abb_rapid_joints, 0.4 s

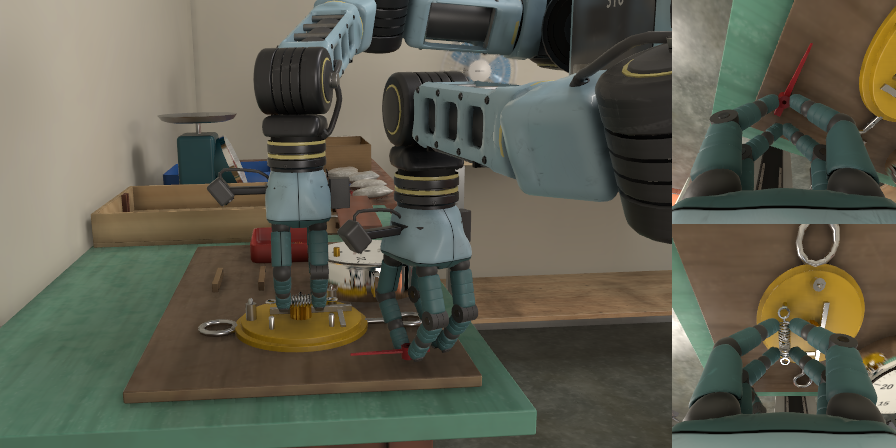R joints 98 2 -110 79 -78 72 -17, 459 51 62, 0 0 -100, -1 -100 0, 9, tips 19 -12 131, 19 13 131, -19 14 131, -19 -11 131. L joints 64 49 -81 129 -110 92 14, 342 131 36, 0 0 -100, 42 -91 0, 8, tips 19 12 130, 19 -12 130, -19 -7 131, -19 4 131. Torso joints 652. Base. Camera 472 781 290, -7 -98 -21, -100 7 -2
T_ROB_R: MoveAbsJ [98.0,2.3,-110.0,78.5,-77.9,72.4,-16.7], vmax, fine, tool0;
T_ROB_R: g_MoveTo 8.8;
T_ROB_R: Set_thumb [18.5,-11.9,130.8];
T_ROB_R: Set_index [18.6,13.1,131.2];
T_ROB_R: Set_middle [-18.6,13.5,131.2];
T_ROB_R: Set_ring [-18.6,-11.4,130.9];
T_ROB_L: MoveAbsJ [64.1,48.8,-81.2,129.3,-110.3,91.9,13.9], vmax, fine, tool0;
T_ROB_L: g_MoveTo 7.9;
T_ROB_L: Set_thumb [18.9,12.1,130.5];
T_ROB_L: Set_index [18.6,-12.0,130.1];
T_ROB_L: Set_middle [-18.6,-6.9,130.6];
T_ROB_L: Set_ring [-18.6,4.2,130.8];
Set_torso [651.8];
Set_base [0.0,0.0,0.0];

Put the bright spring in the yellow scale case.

T_ROB_R: MoveAbsJ [98.2,2.8,-110.1,79.0,-78.0,72.3,-16.8], vmax, fine, tool0;
T_ROB_R: g_MoveTo 0.0;
T_ROB_R: Set_thumb [18.5,-3.7,127.5];
T_ROB_R: Set_index [18.6,-0.1,125.7];
T_ROB_R: Set_middle [-18.6,-0.4,125.6];
T_ROB_R: Set_ring [-18.6,1.5,125.4];
T_ROB_L: g_MoveTo 0.0;
T_ROB_L: Set_thumb [18.9,4.0,127.5];
T_ROB_L: Set_index [18.6,0.5,124.5];
T_ROB_L: Set_middle [-18.6,5.4,124.4];
T_ROB_L: Set_ring [-18.6,-8.6,123.9];
Set_base [-0.2,-0.1,0.0];
